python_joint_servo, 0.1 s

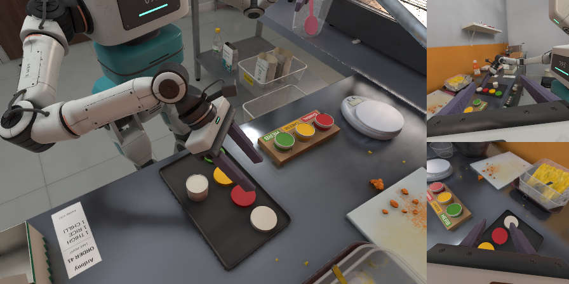R joints 71 40 -59 97 -121 72 26, 637 -148 93, 60 27 -75, 41 -91 0, 67. L joints 25 55 12 113 -50 75 -37, 407 201 293, 21 -97 -12, -98 -22 3, 128. Torso joints 353. Base. Camera 804 -455 580, -44 48 -76, 73 69 1
right.servo_j([1.236, 0.697, -1.032, 1.697, -2.116, 1.261, 0.461])
right.gripper.move(0.067)
left.servo_j([0.435, 0.954, 0.204, 1.965, -0.865, 1.311, -0.643])
left.gripper.move(0.128)
torso.move(0.353)
base.move(0.000, 0.000, 0.000)

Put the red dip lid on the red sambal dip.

right.servo_j([1.171, 0.743, -1.037, 1.705, -2.131, 1.195, 0.435])
